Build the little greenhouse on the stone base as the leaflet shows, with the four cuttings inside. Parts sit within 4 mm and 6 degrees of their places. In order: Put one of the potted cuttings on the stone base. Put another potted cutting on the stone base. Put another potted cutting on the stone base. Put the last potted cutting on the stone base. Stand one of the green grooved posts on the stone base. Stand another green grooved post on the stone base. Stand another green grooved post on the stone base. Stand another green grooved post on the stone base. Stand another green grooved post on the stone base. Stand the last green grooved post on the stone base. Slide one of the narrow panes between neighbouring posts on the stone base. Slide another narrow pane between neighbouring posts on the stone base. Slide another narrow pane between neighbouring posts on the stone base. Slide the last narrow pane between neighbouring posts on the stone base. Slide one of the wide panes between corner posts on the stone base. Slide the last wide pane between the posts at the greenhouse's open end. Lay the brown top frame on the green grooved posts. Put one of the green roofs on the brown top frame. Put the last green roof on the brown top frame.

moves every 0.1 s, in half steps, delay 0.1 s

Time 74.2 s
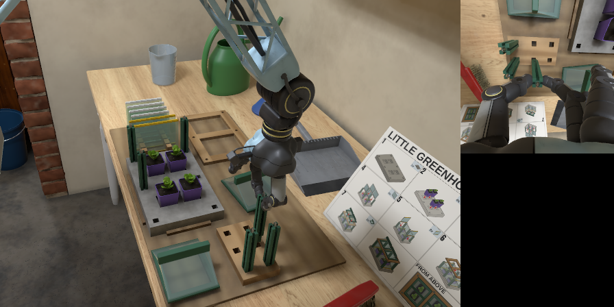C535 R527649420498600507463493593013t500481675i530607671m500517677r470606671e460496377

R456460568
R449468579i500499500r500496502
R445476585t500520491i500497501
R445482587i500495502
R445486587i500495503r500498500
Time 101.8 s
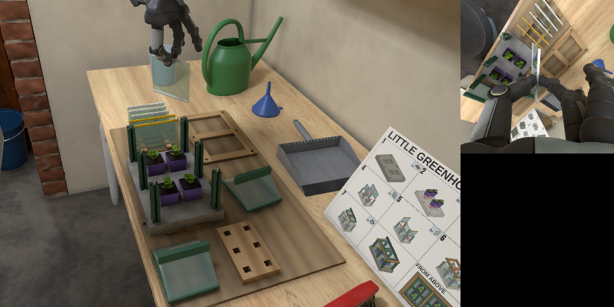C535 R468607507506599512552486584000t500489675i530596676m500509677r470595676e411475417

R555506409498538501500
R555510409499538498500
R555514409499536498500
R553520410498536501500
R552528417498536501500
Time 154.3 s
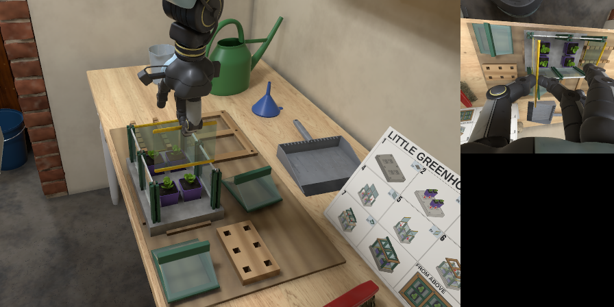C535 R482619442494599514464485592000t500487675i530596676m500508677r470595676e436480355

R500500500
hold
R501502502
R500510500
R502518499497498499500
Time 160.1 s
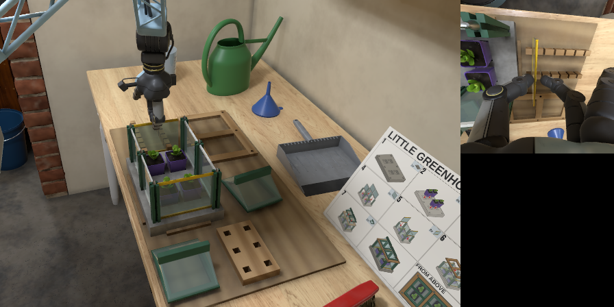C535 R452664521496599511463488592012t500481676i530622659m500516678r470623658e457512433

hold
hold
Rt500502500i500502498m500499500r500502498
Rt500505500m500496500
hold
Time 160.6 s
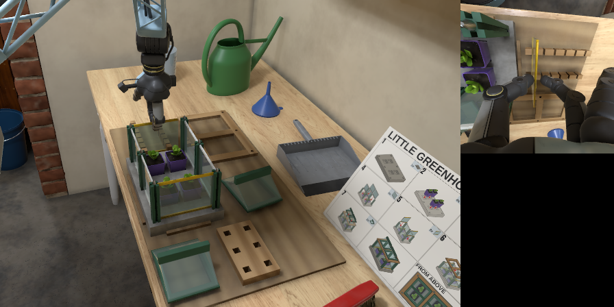C535 R452665521496599511463488592011t500482676i530622660m500516678r470623659e456512433

Rt500505500i500503497m500496500r500502498
Rt500505500m500496500
Rt500505500m500496500
Rt500501500m500499500
Rt500508496i500502498m500487494r500501499
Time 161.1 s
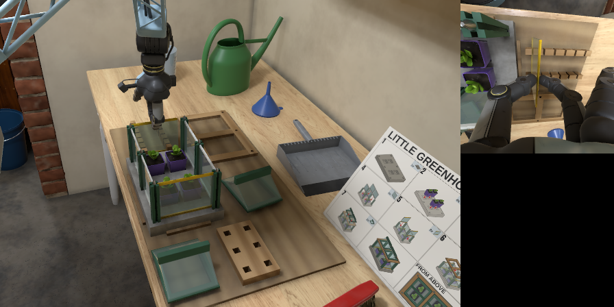C535 R452665521496599511463488592001t500487676i530621660m500512678r470622660e456512433

Rt500516491i500498501m500474486r500497502
Rt500522488i500495504m500467480r500494505
R500496500i500494505r500493506
R500486500t500521489i500495503m500467481r500495504
R500472500i500496502r500495503
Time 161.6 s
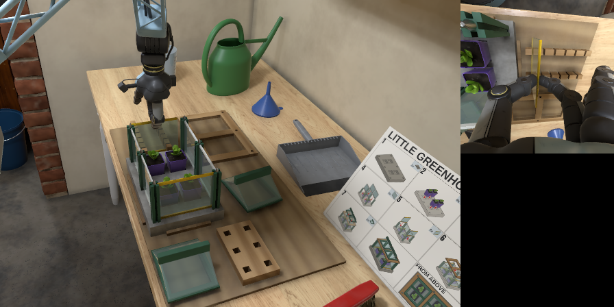C535 R452664521496599511463488592000t500489675i530612667m500510677r470613667e456512433

R500454500i500496502r500496503
R502438499i500492505
R502424495i500492505r500501499e492464458
R501412491501500502500i500492504
R505404483
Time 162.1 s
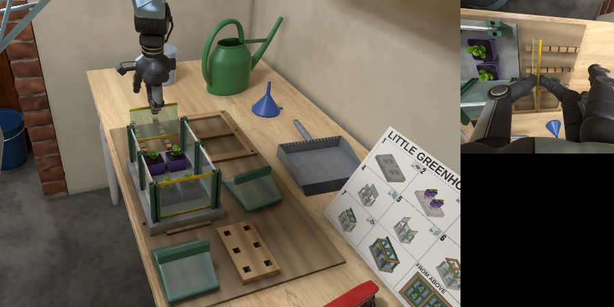C535 R452649520496599512463488592000t500489675i530602673m500510677r470606671e454505427

R507402477501500502500
R511404464i500496502
R516410454501500502500
R518424447
R518444447501500502500
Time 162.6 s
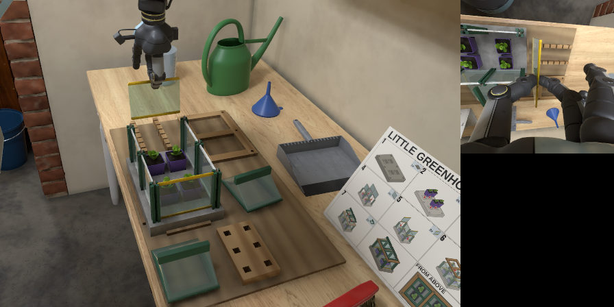C535 R455624512495599513463486592000t500489675i530596676m500510677r470603673e448492410

R513474459
R509498476e503498478
R503506490e508504493
hold
hold
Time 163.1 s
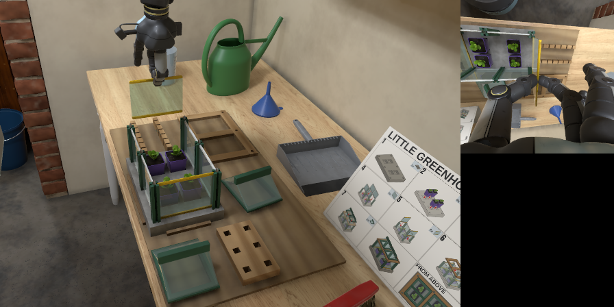C535 R457620505494599513463486592000t500489675i530595676m500510677r470603673e446488400

hold
R500510500
R500518500
R500526500
R500526500
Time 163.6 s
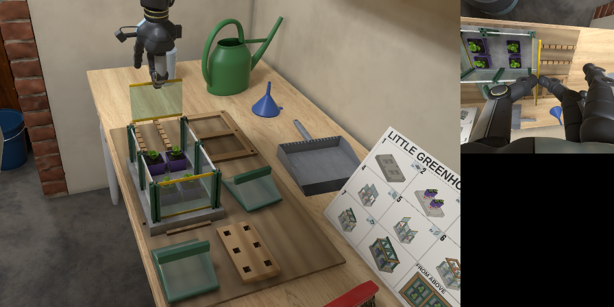C535 R457622505494599513463486592000t500489675i530595676m500510677r470603673e447488401

R500524500
R500520500
R500516500
R502514499
hold
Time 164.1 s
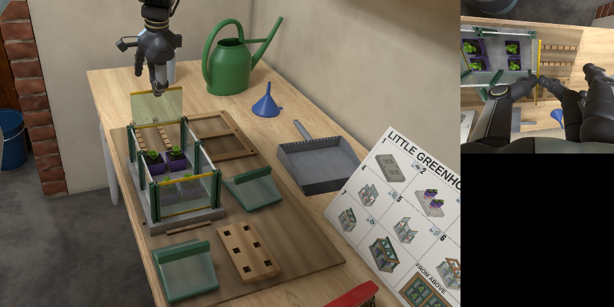C535 R457628505494599513463486592000t500489675i530595676m500510677r470603673e449491403

hold
hold
R499510498502500499500
R499524498
R499540498502500499500
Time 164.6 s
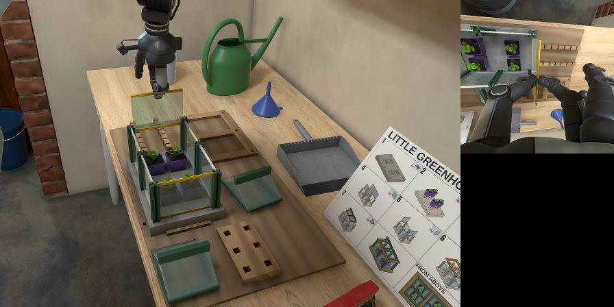C535 R458631504495599514463485592000t500489675i530595676m500510677r470603673e450491404

R499552498
R501562496502500499500
R501566497
R500564500
R500560500
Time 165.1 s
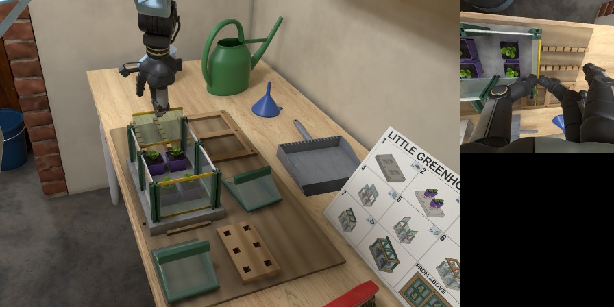C535 R458646504495599515463484592000t500489675i530595676m500510677r470603673e454497410

R500546500e519526519
R499532498e515520512
R501522497e508512510
R500518500e503508509
Re503508508
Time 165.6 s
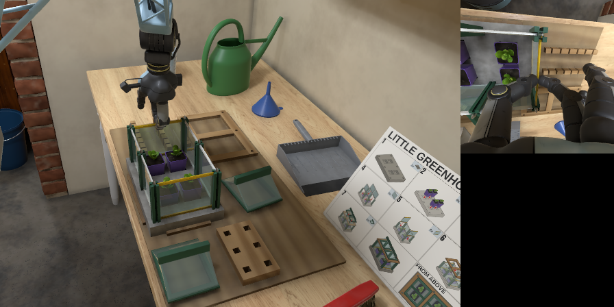C535 R458655504495599515463484591000t500490674i530595676m500510677r470603673e458503415

R499514498
hold
hold
Rt500513495i500501499m500479490r500504498
Rt500496503i500509495m500496500r500509494
Rt500459512i500517491m500532509r500515489
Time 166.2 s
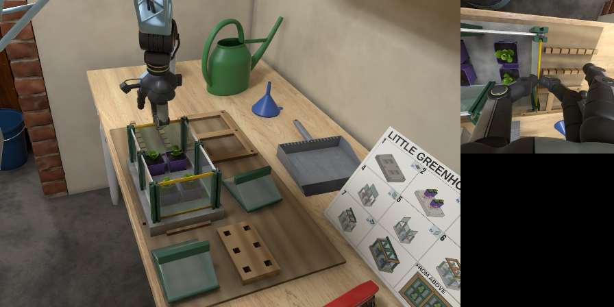C535 R458656504495599515463484591000t500490674i530596676m500511677r470605672e458503415

R500512500t500431506i500523486m500559507r500511492
Rt500434500i500521485m500571499r500513489
Rt500453492i500510492r500509492
Rt500473492i500506495m500526492
Rt500485495m500511496
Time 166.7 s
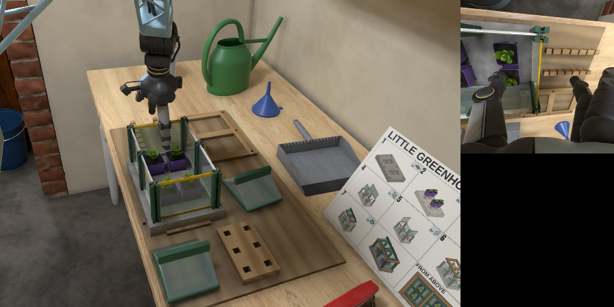C535 R458657504495599515463484591142t500418680i530622659m500583681r470623658e458504416

Rt500493497
Rt500498498m500499499
R500492500t500503499m500494500
R500482500t500506499m500492500
R503468501t500509500m500491500
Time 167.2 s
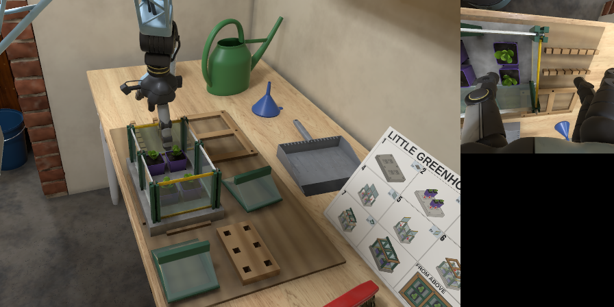C535 R458656504495599515463484591150t500412676i530624657m500585678r470625657e458503415

R506458506498500501500t500510500m500490500
R520454521t500509500m500490500
R533458535496500501500t500507499m500490499
R545472546494500502500t500506499m500490499
R551486556t500506500m500489500
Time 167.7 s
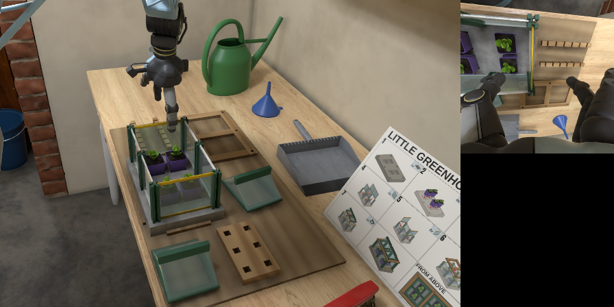C535 R463646509494599513463486592121t500425676i530624657m500569678r470625657e457501412

R556500559496500499500t500507500m500489500
R556508559495500498500t500508500m500489501
R554514558496500499500t500509500m500489500
R554520558496502499500t500509500m500489500
R555526555t500509500m500488494
